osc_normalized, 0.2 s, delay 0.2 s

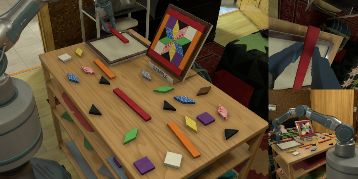R 823 104 78, 28 -8 -96, 92 -28 29, 28. Base. Camera -304 -1046 840, 60 52 -61, 66 -75 2

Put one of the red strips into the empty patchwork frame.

[0.125, -0.162, -0.037, 0.003, 0.003, 0.028, 0.49, 0.000, 0.000, 0.000]
